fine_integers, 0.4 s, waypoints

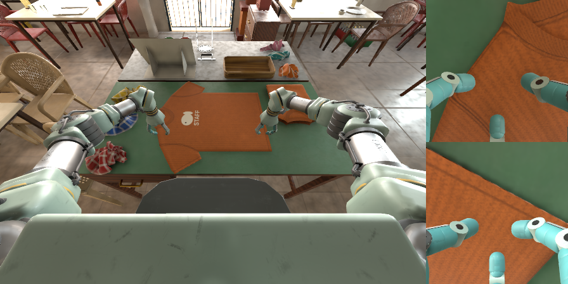R 583 -289 848, -1 0 -100, -100 4 1, 39, tips 0 -31 144, 23 13 144, -23 13 144. L 585 296 848, -1 0 -100, 100 -3 -1, 56, tips 0 37 146, 30 -18 146, -31 -17 146. Base. Head 0 58. Camera 97 0 1512, 53 0 -85, 0 -100 0
58297,-28897,84821,21799,-22580,-94,3934,0,-3061,14447,2264,1319,14356,-2264,1320,14356,58542,29589,84834,-22587,-21816,107,5572,0,3735,14602,3044,-1759,14589,-3051,-1729,14586,0,0,0,-5,10124

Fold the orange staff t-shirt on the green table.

58497,-29097,84221,22109,-22348,-5,5944,0,-3800,14668,3282,1865,14635,-3282,1867,14635,58542,29589,84234,-22360,-22120,7,5966,0,3835,14702,3244,-1859,14689,-3251,-1929,14686,9,3,1,-33,10099
